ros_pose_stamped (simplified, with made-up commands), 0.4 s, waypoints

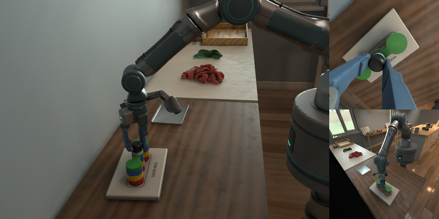R 661 263 125, -1 0 -100, -68 -73 1, 36. Base. Camera 233 1086 725, 33 -83 -45, -94 -35 -6
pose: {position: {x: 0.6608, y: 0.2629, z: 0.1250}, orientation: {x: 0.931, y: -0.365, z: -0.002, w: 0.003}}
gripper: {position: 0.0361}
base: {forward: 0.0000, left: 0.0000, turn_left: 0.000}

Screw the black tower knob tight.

pose: {position: {x: 0.6571, y: 0.2703, z: 0.1255}, orientation: {x: 0.811, y: -0.584, z: 0.001, w: 0.000}}
gripper: {position: 0.0246}
base: {forward: 0.0001, left: 0.0003, turn_left: 0.000}
